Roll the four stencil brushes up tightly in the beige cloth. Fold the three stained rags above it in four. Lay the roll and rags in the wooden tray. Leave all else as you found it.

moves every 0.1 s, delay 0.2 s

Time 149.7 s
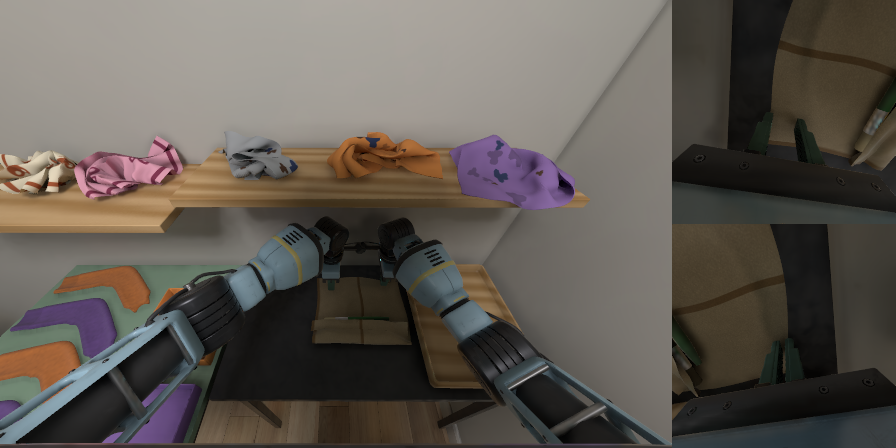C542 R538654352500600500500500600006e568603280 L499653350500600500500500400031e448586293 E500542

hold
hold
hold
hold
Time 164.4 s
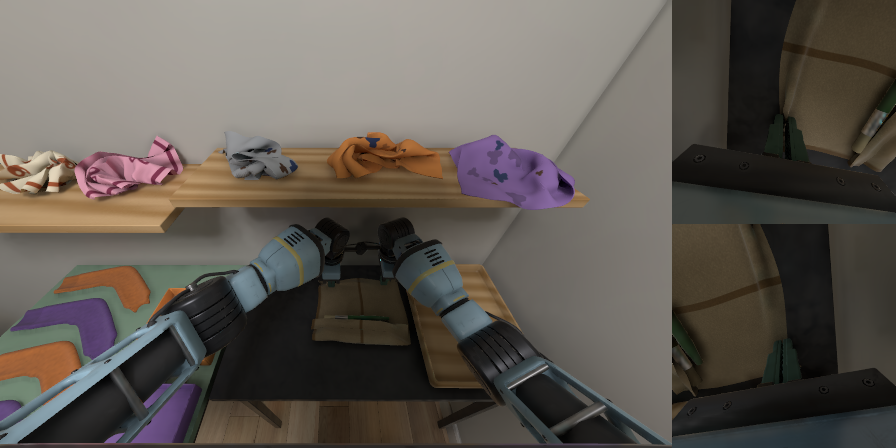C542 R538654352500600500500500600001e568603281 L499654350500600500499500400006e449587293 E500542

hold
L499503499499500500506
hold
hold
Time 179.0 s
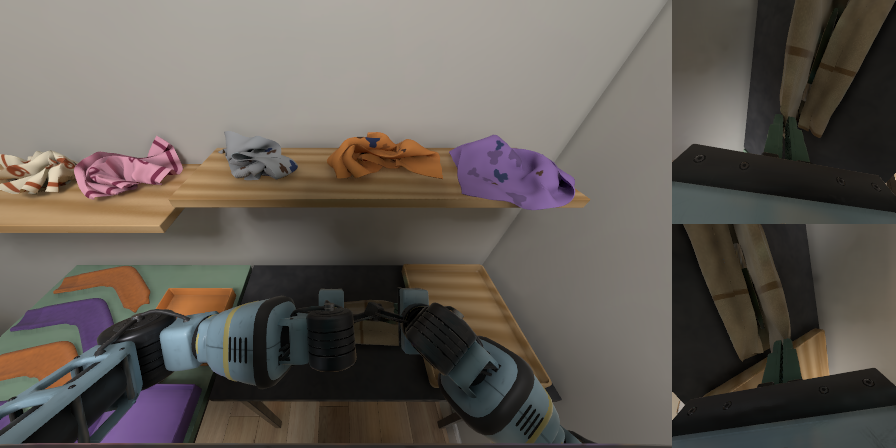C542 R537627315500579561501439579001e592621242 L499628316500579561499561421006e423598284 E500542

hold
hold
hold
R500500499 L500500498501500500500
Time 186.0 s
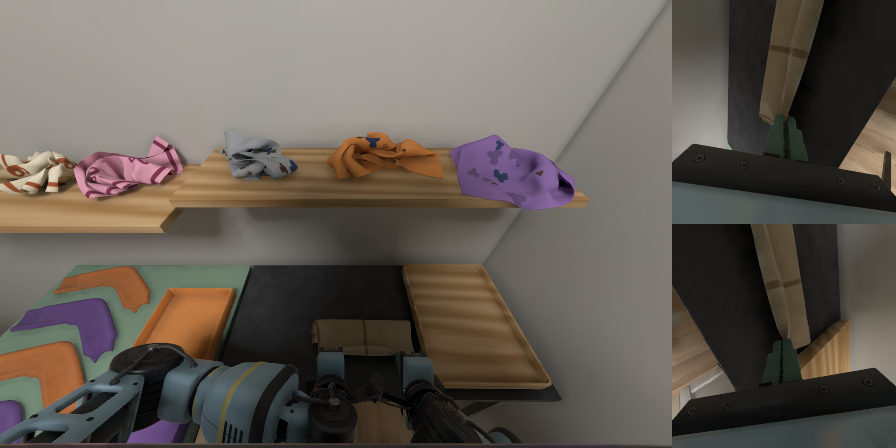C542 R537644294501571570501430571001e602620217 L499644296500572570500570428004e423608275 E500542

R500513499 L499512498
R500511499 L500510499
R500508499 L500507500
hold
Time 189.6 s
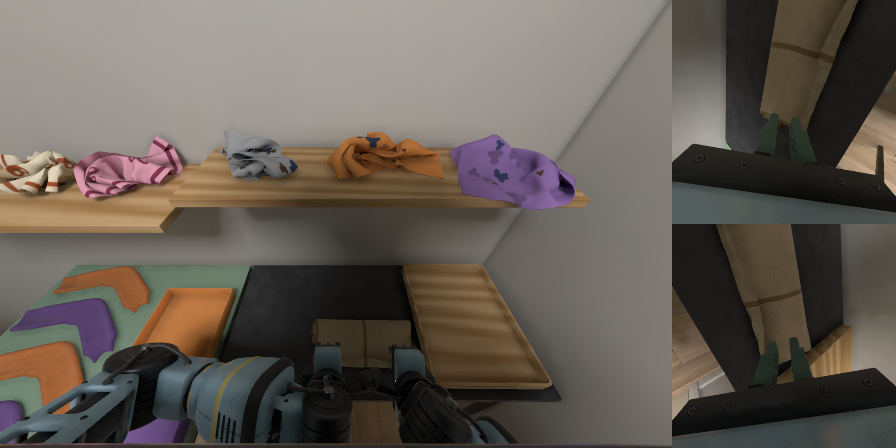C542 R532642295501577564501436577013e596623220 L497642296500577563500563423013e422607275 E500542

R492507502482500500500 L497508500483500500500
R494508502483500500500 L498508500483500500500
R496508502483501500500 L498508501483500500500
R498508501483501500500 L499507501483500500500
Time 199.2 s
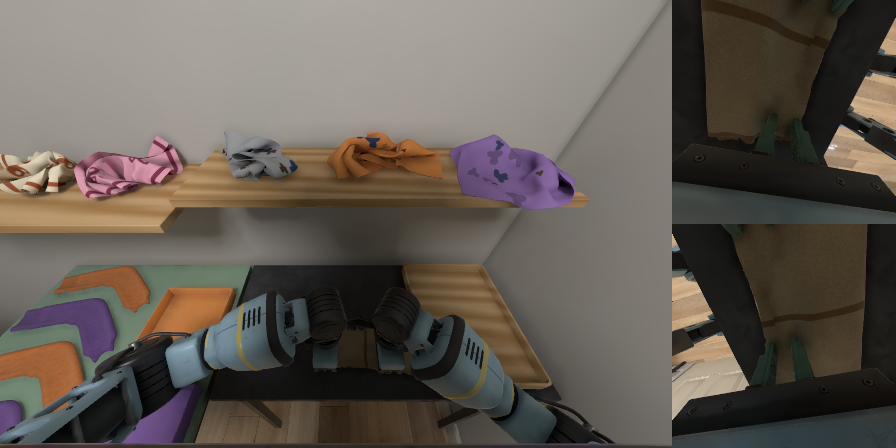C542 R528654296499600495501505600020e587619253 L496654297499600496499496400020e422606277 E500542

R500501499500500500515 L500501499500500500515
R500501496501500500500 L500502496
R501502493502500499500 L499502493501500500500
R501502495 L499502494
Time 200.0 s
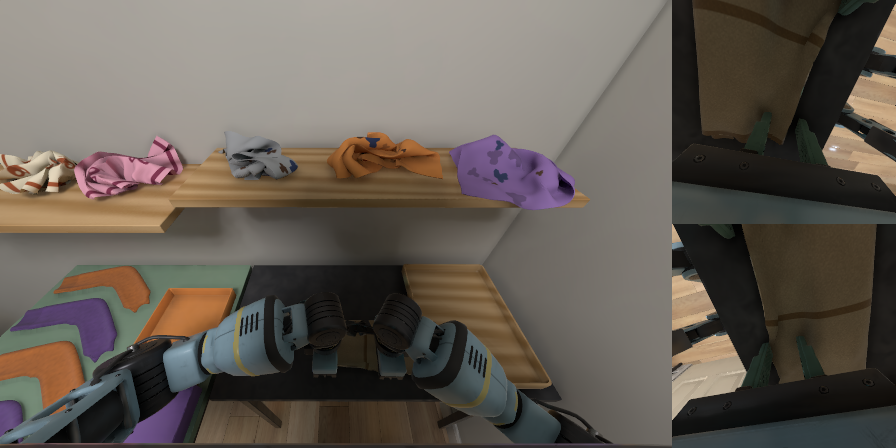C542 R528654294500600498501502600035e588619251 L496654295500600497499497400035e422607276 E500542

hold
hold
hold
hold
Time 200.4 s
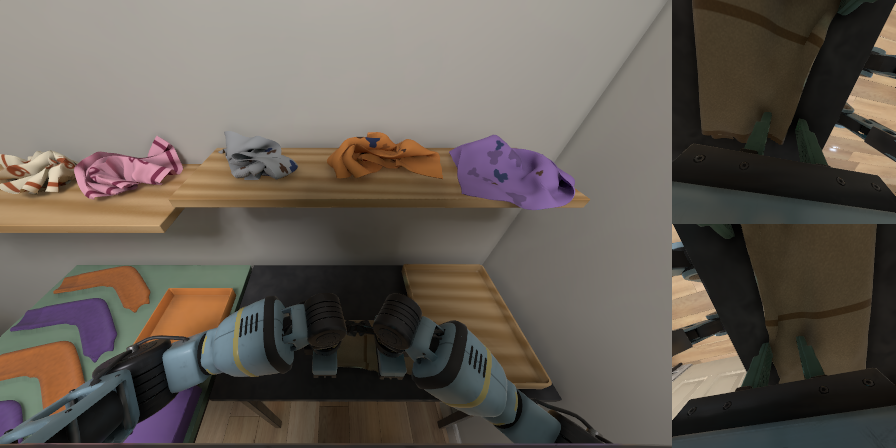C542 R528654294500600498501502600035e588619251 L496654295500600498499498400035e422607276 E500542

hold
hold
hold
hold
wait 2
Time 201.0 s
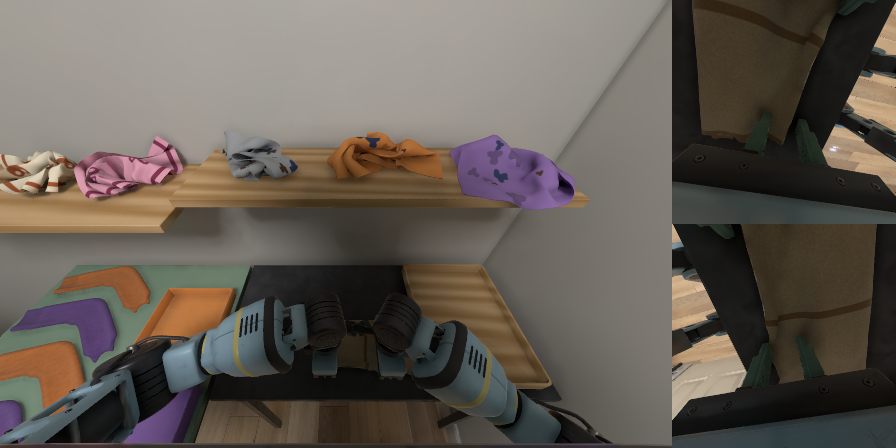C542 R528654294500600498501502600035e588619251 L496654295500600498499498400035e422607276 E500542

hold
hold
hold
hold
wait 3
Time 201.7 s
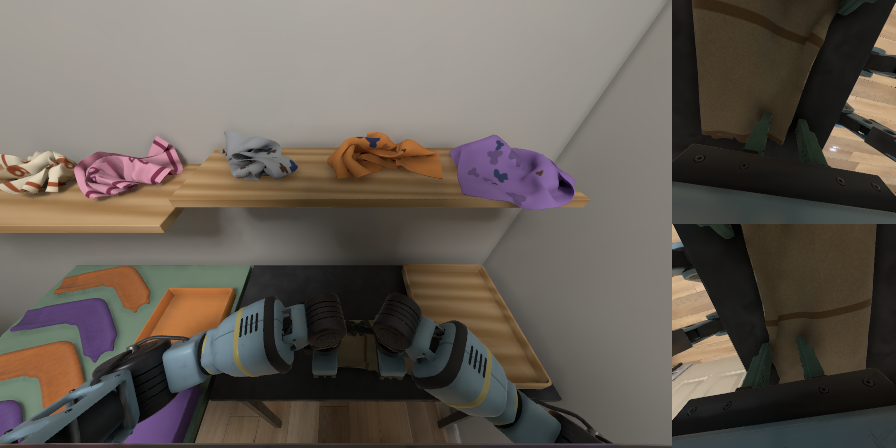C542 R528654294500600498501502600035e588619251 L496654295500600498499498400035e422607276 E500542

hold
hold
hold
hold
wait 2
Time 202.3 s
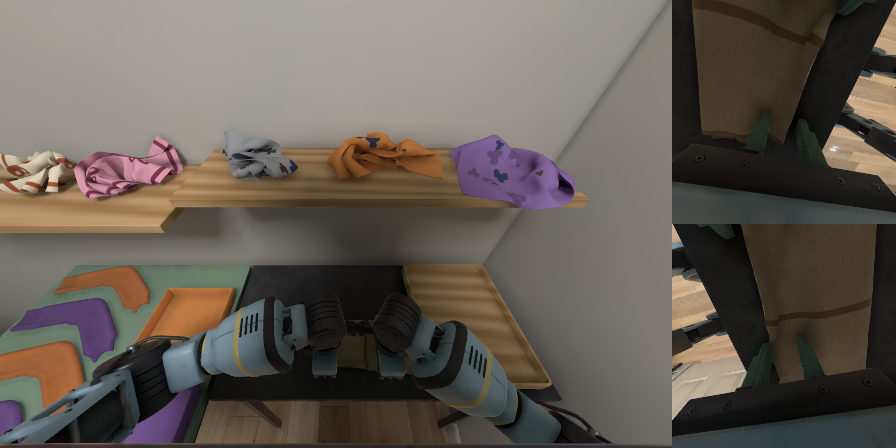C542 R528654294500600498501502600035e588619251 L496654295500600498499498400035e422607276 E500542

hold
hold
hold
hold
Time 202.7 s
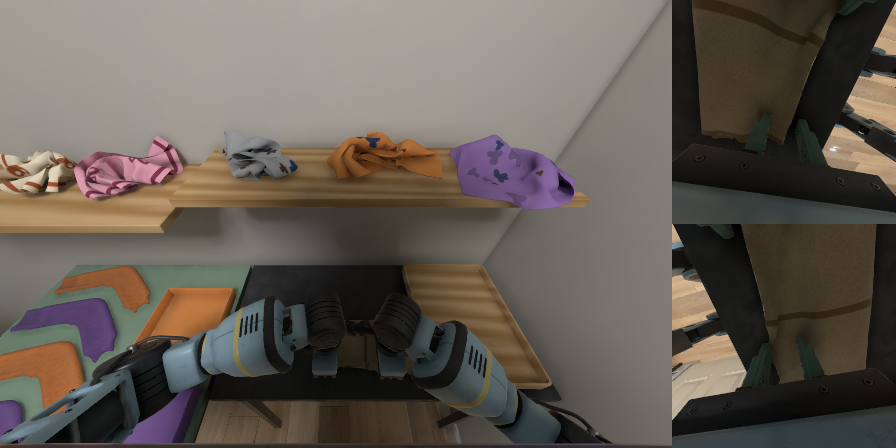C542 R528654294500600498501502600035e588619251 L496654295500600498499498400035e422607276 E500542

hold
hold
hold
hold
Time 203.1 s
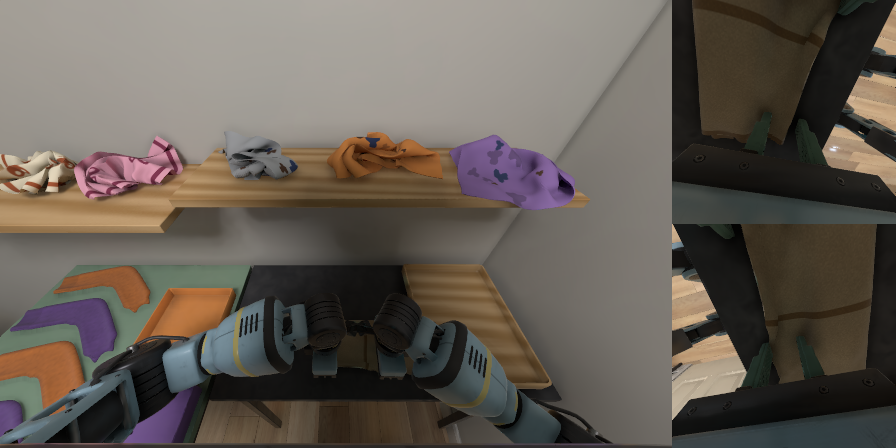C542 R528654294500600498501502600035e588619251 L496654295500600498499498400035e422607276 E500542

hold
hold
hold
hold
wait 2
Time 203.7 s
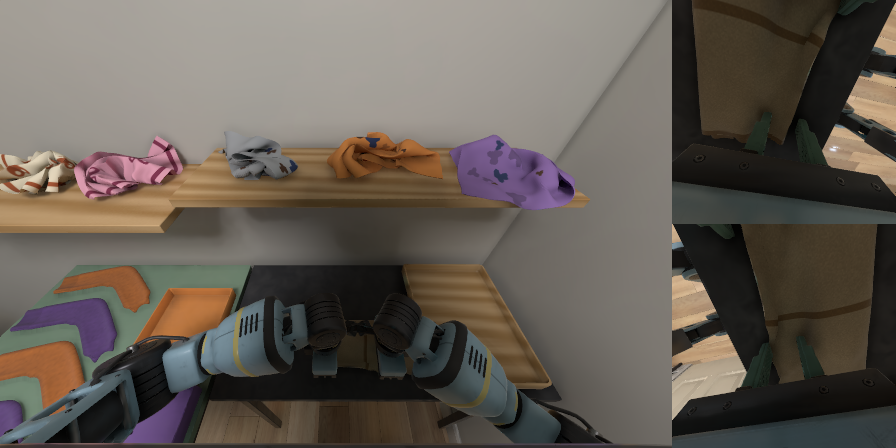C542 R528654294500600498501502600035e588619251 L496654295500600498499498400035e422607276 E500542

hold
hold
hold
hold
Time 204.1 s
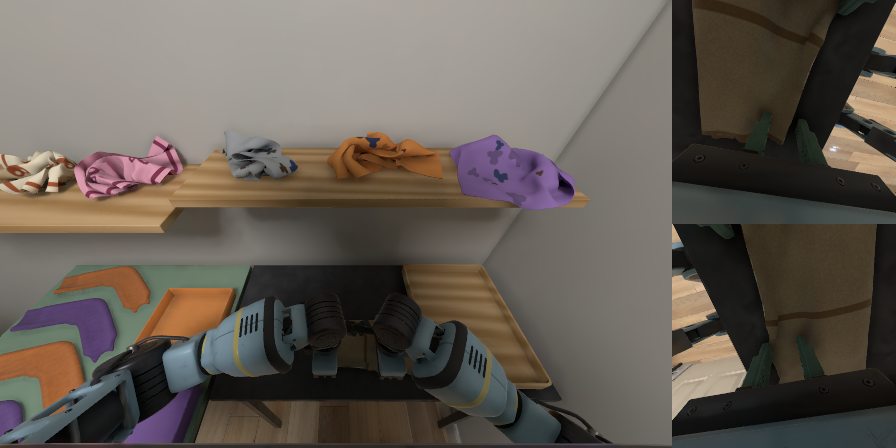C542 R528654294500600498501502600035e588619251 L496654295500600498499498400035e422607276 E500542

hold
hold
hold
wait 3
R501499500 L500500500
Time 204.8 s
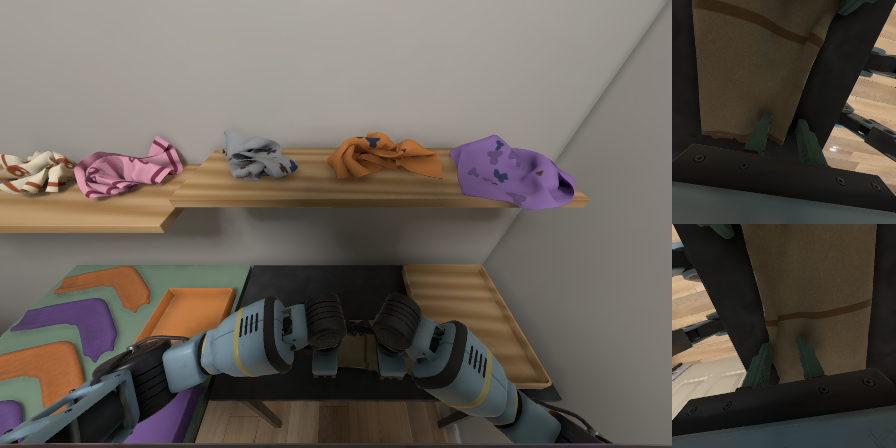C542 R528654294500600498501502600035e588619251 L496654295500600498499498400035e422607276 E500542

R502497501500500500500e506496505 L501499501500500500500
R503494502e509493508 L501497502
R503492503501500500500e509493508 L502495502501500500500
R503492503e508493507 L502495502
R502494502501500501500e507494506 L501497501501500500500
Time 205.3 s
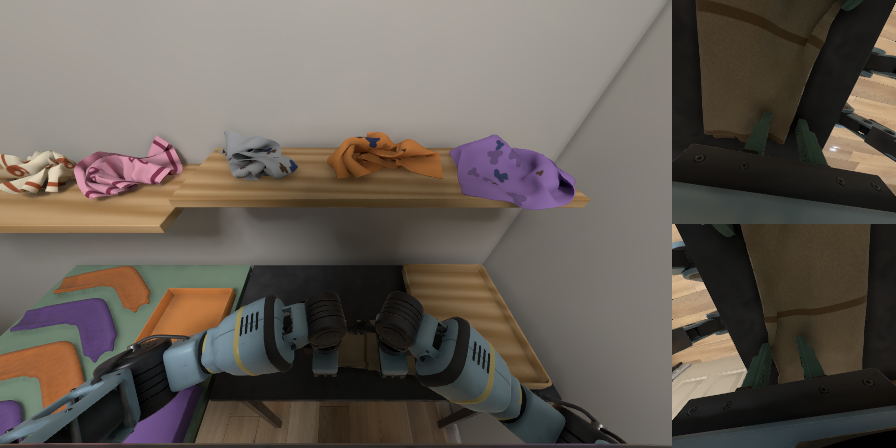C542 R529652294500600498501502600035e590618253 L496653295500600498499498400035e422607276 E500542

hold
R501500500 L500500500
hold
hold
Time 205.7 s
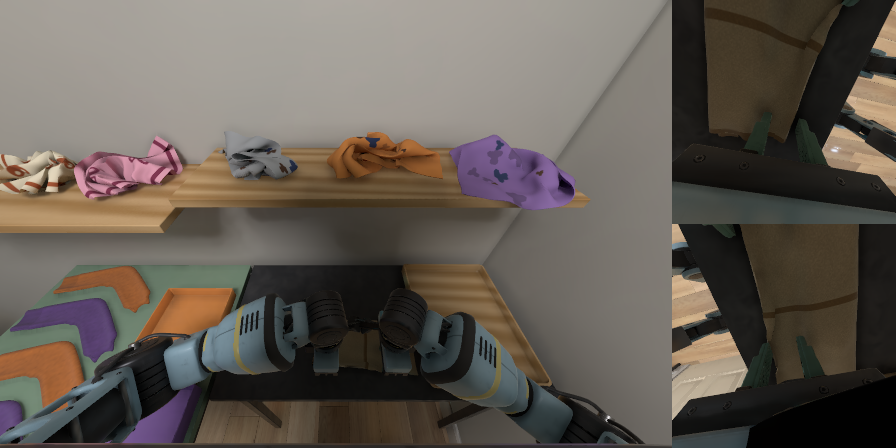C542 R529650295499600499501501600035e593615255 L497652296500600499499499400035e422606276 E500542

hold
R501499501502500500500e504497502 L501500501500500500496
R503498503503500500500e508495504 L503501501
R505497505505500500500e511493504 L505501502
R506497506507500500500e512493502 L506501503501500500496
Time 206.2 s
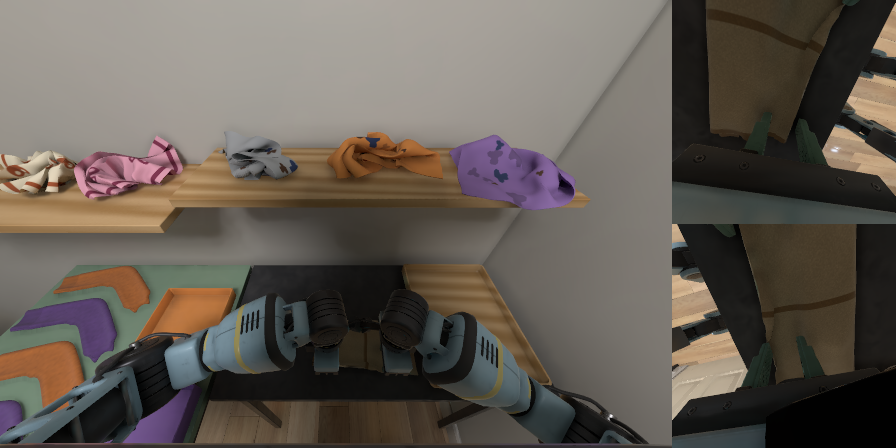C542 R530650295500600501501499600035e594615255 L497652296500600499499499400031e422606277 E500542

R507496506508500500500e511494499 L507500504
R507496506507500500500e510496498 L507501504501500500496
R506497505506500500500e507497498 L506501503
R504498504504500500500 L504501502501500500496
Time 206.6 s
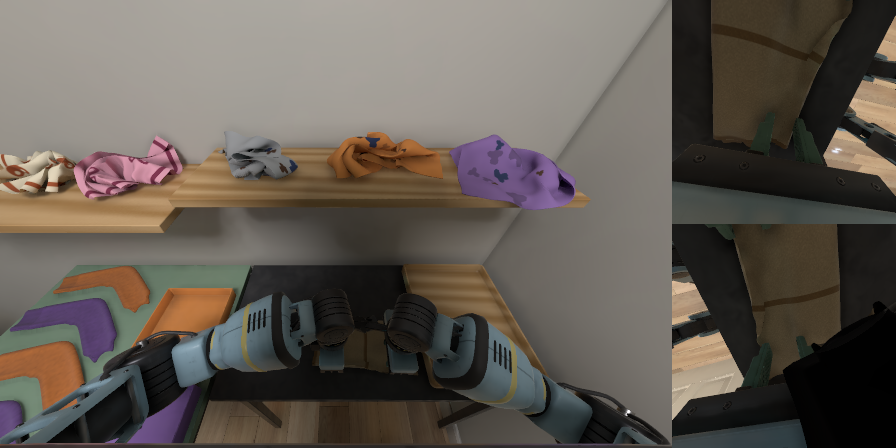C542 R533648298500599511501489599035e599612256 L500652297500600500499500400023e425606277 E500542

R502499502502500500500
L500500501500500500496
L500500500
L500500500500500500496
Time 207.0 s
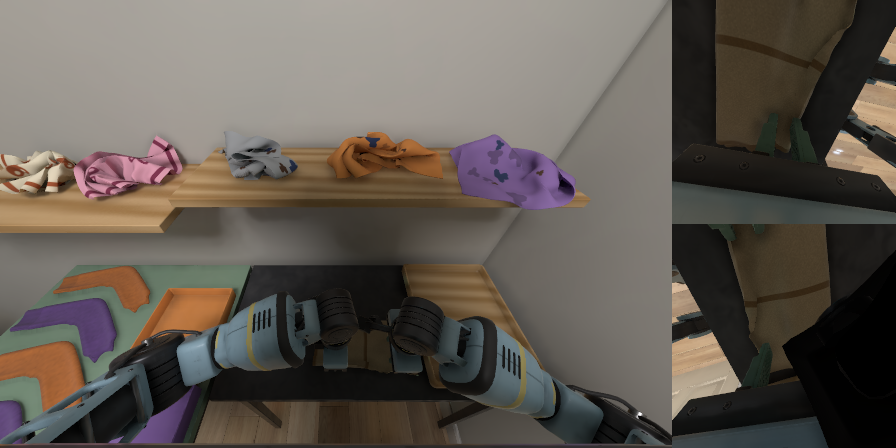C542 R534647299500599516501484599035e601611255 L501652298500600501499501400015e427606278 E500542

hold
L500500500500500500497
hold
hold
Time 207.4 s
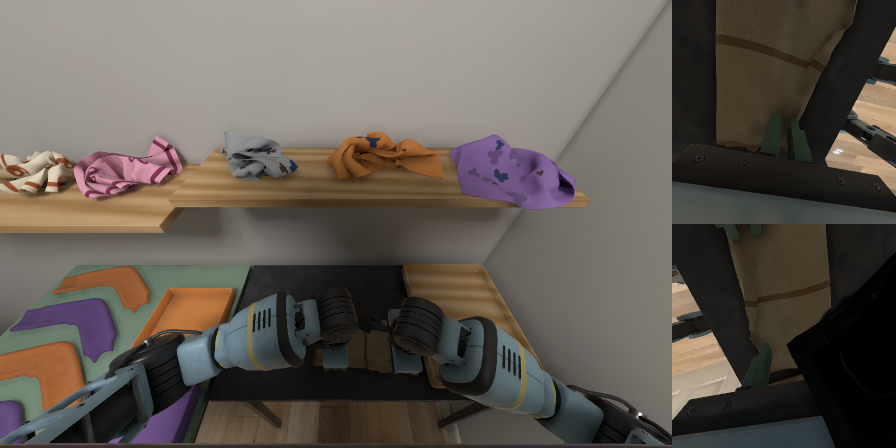C542 R534647299500599516501484599035e601611255 L501652298500600501499501400006e427606278 E500542

hold
hold
hold
hold
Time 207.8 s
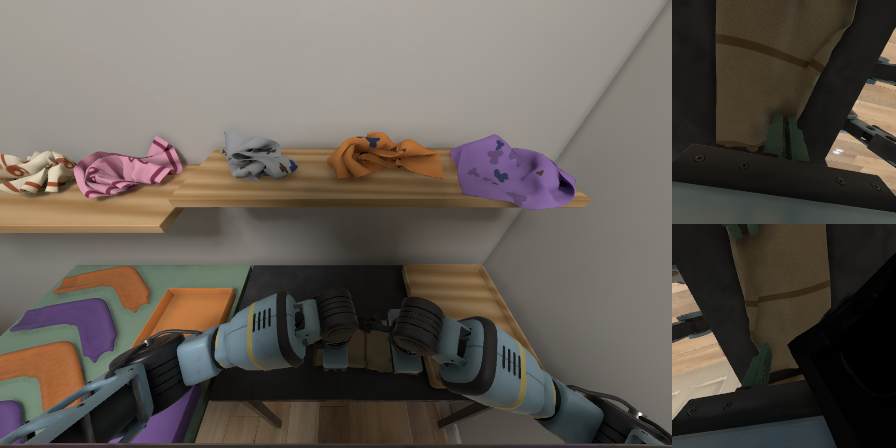C542 R534647299500599516501484599035e601611255 L501652298500600501499501400006e427606278 E500542

hold
hold
hold
hold
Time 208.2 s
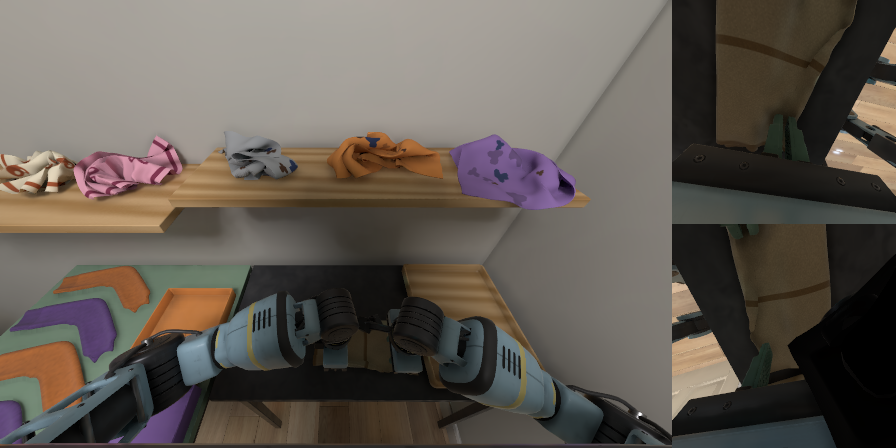C542 R534647299500599516501484599035e601611255 L501652298500600501499501400006e427606278 E500542

hold
hold
L500501500
L500505500
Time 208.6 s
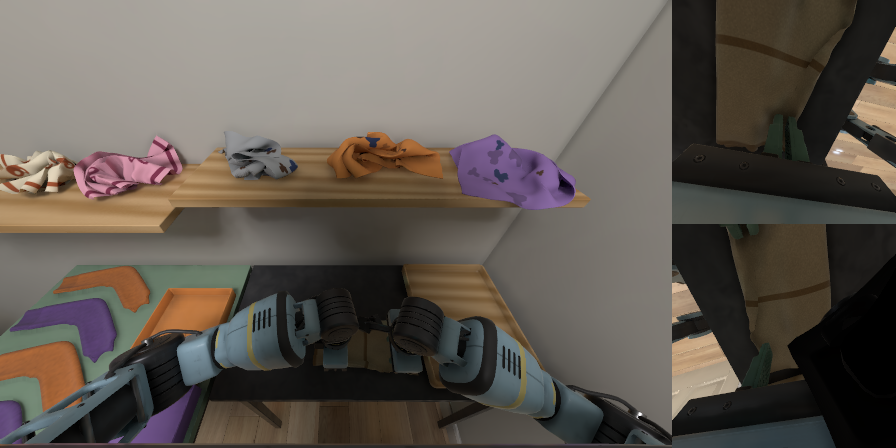C542 R534647299500599516501484599035e601611255 L501652298500600501499501400006e427606278 E500542

L500507500
L500506500
hold
hold
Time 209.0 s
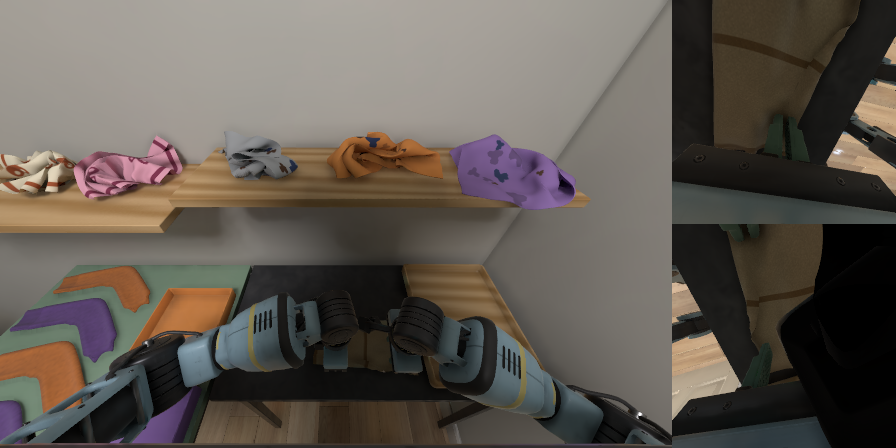C542 R534647299500599516501484599035e601611255 L501654298500600501499501400006e427606277 E500542

hold
L500502500
hold
hold
hold
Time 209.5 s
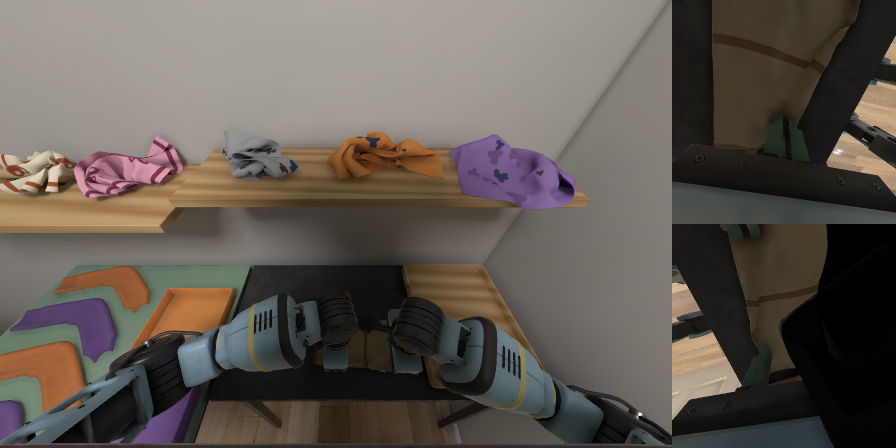C542 R534647299500599516501484599035e601611255 L501654298500600501499501400006e427606277 E500542

hold
hold
hold
hold
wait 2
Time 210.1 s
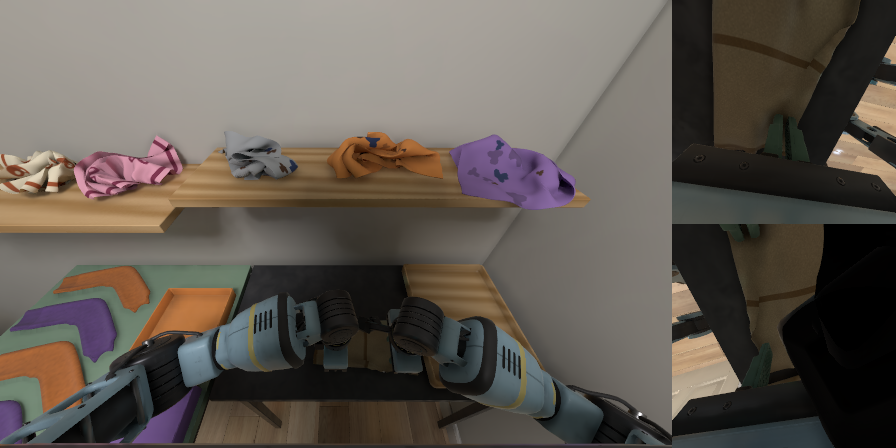C542 R534647299500599516501484599035e601611255 L501654298500600501499501400006e427606277 E500542

hold
hold
hold
hold
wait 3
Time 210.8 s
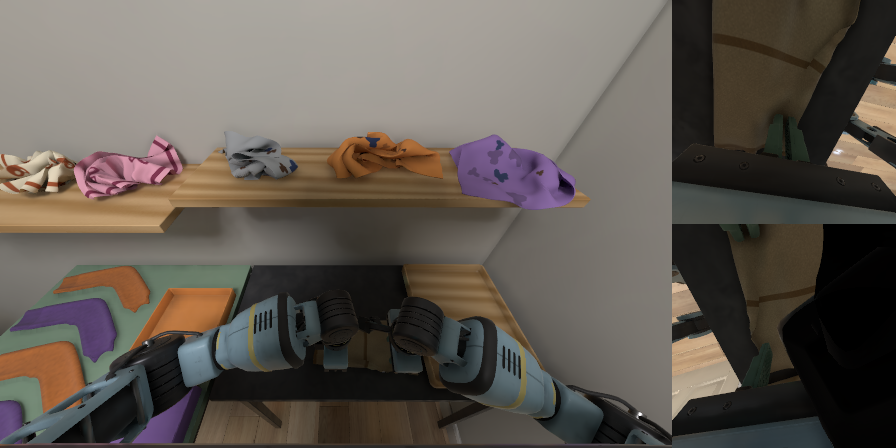C542 R534647299500599516501484599035e601611255 L501654298500600501499501400006e427606277 E500542

hold
hold
hold
hold
hold
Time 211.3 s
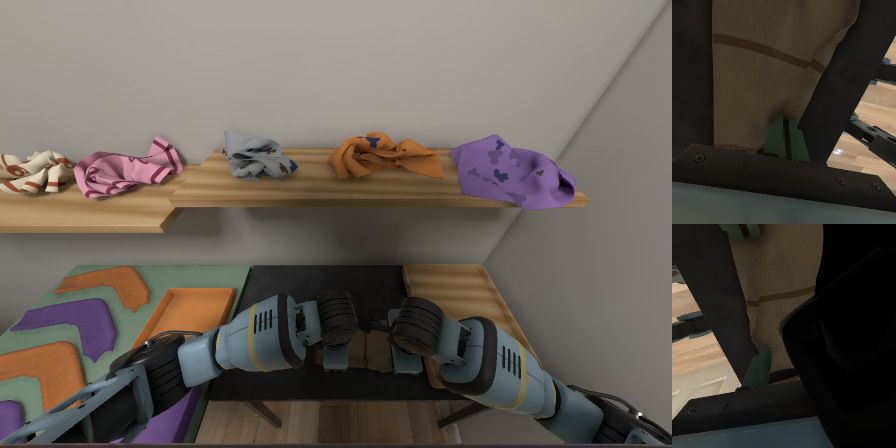C542 R534647299500599516501484599035e601611255 L501654298500600501499501400006e427606277 E500542

hold
hold
hold
hold
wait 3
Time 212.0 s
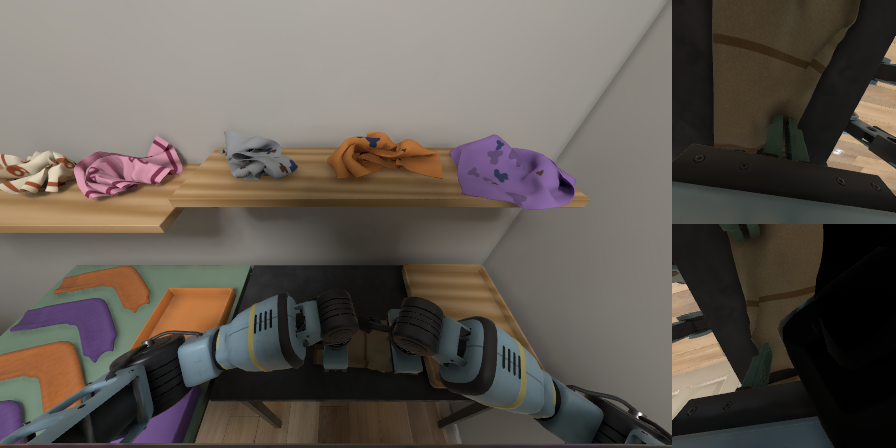C542 R534647299500599516501484599035e601611255 L501654298500600501499501400006e427606277 E500542

hold
hold
hold
hold
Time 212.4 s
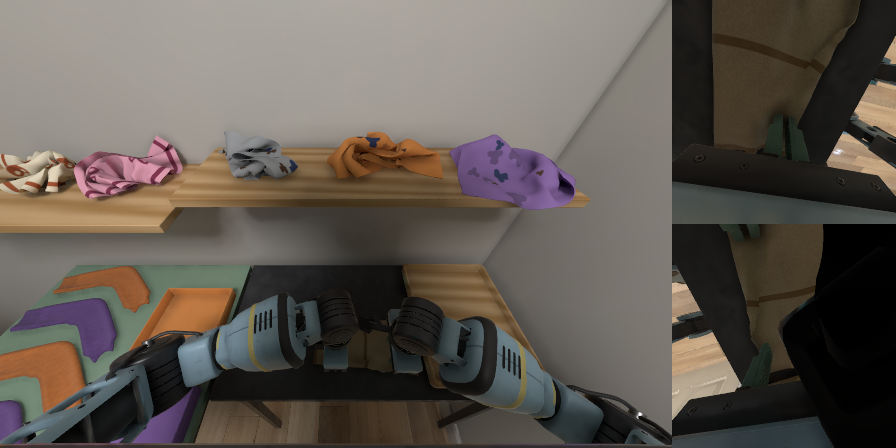C542 R534647299500599516501484599035e601611255 L501654298500600501499501400006e427606277 E500542

hold
hold
hold
hold
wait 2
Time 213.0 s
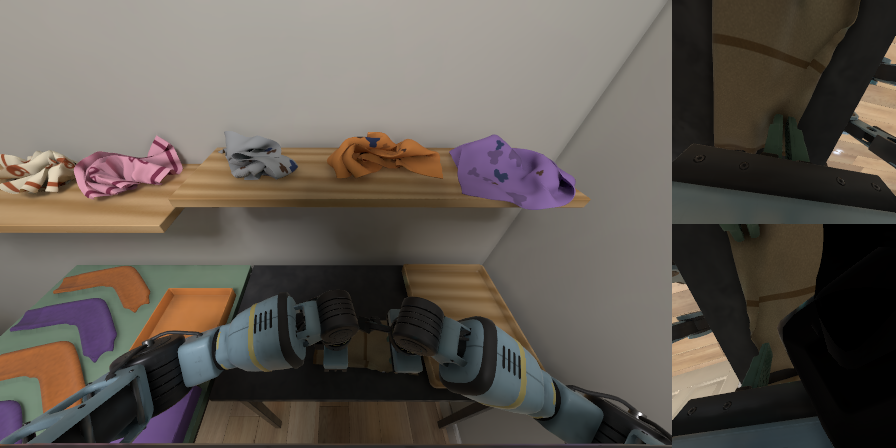C542 R534647299500599516501484599035e601611255 L501654298500600501499501400006e427606277 E500542

hold
hold
hold
hold
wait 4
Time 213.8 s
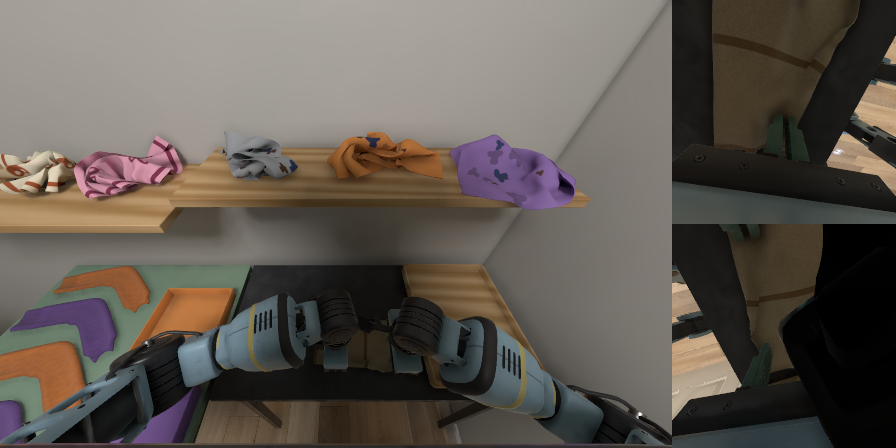C542 R534647299500599516501484599035e601611255 L501654298500600501499501400006e427606277 E500542

hold
hold
hold
hold
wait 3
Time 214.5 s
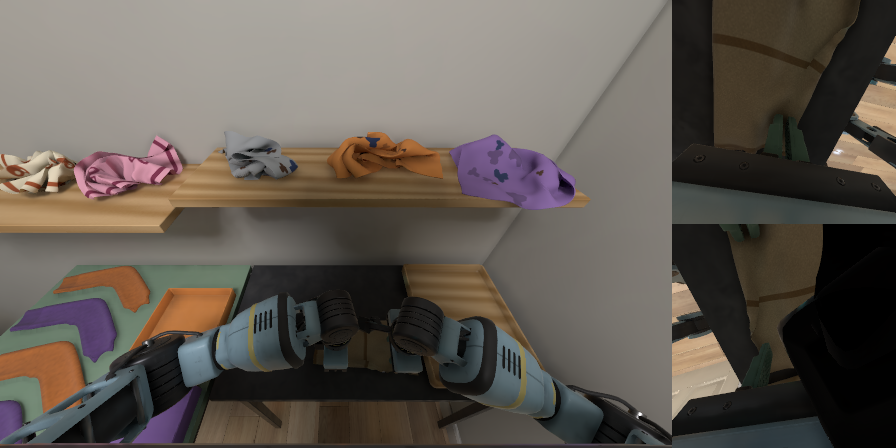C542 R534647299500599516501484599035e601611255 L501654298500600501499501400006e427606277 E500542

hold
hold
hold
hold
hold
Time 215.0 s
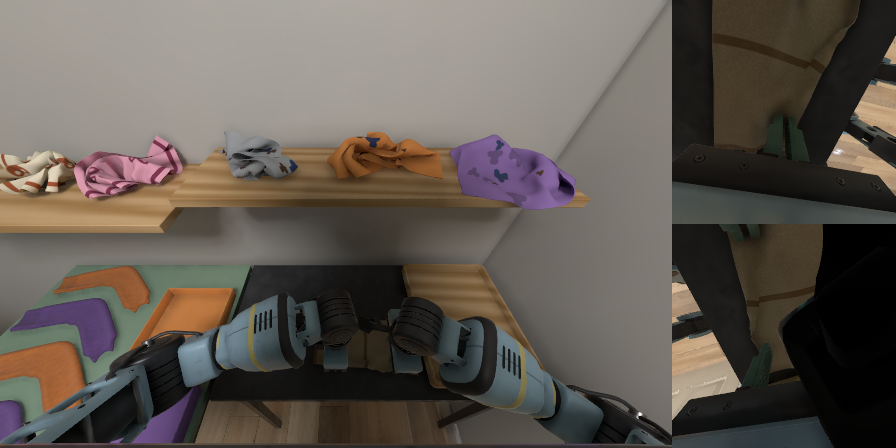C542 R534647299500599516501484599035e601611255 L501654298500600501499501400006e427606277 E500542

hold
hold
hold
hold
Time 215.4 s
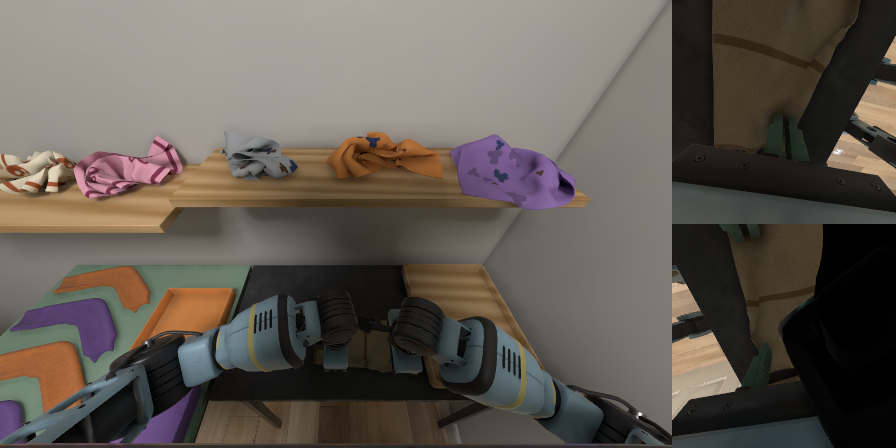C542 R534647299500599516501484599035e601611255 L501654298500600501499501400006e427606277 E500542

hold
hold
hold
hold
hold
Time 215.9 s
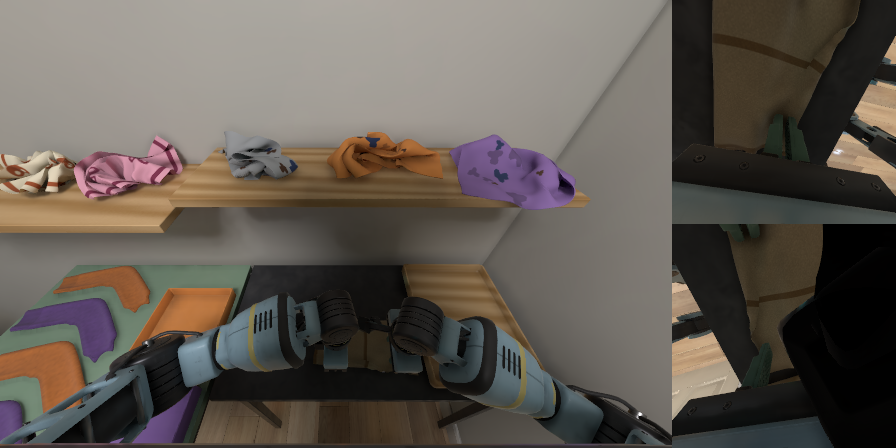C542 R534647299500599516501484599035e601611255 L501654298500600501499501400006e427606277 E500542

hold
hold
hold
hold
hold
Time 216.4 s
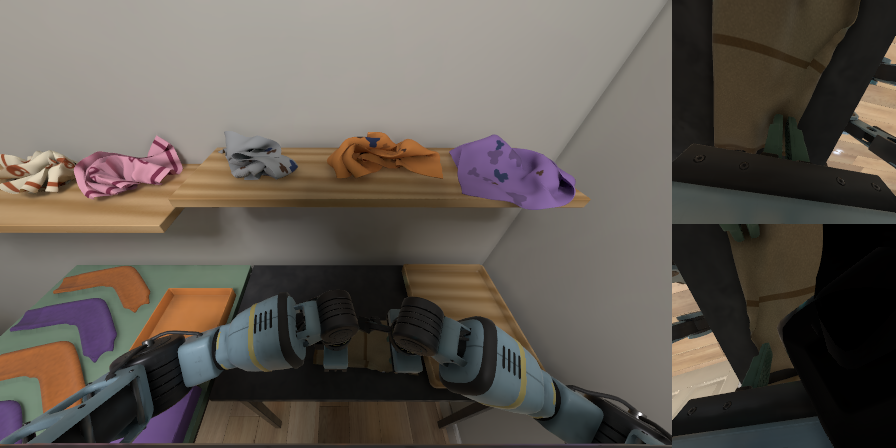C542 R534647299500599516501484599035e601611255 L501654298500600501499501400006e427606277 E500542

hold
hold
hold
hold
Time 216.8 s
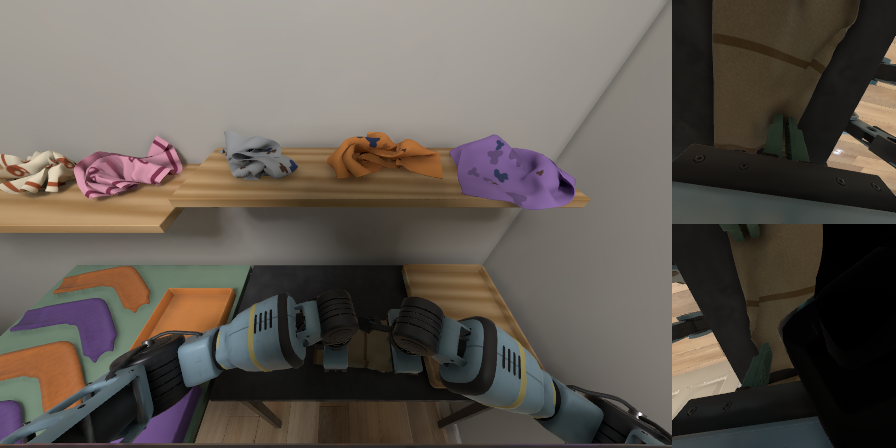C542 R534647299500599516501484599035e601611255 L501654298500600501499501400006e427606277 E500542

hold
hold
hold
hold
hold
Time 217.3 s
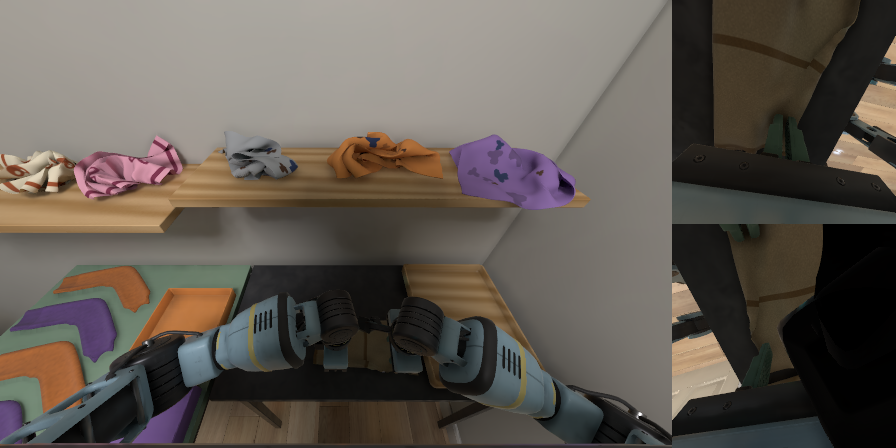C542 R534647299500599516501484599035e601611255 L501654298500600501499501400006e427606277 E500542

L499502499500500500516
L499502496
L500502493
L500502494
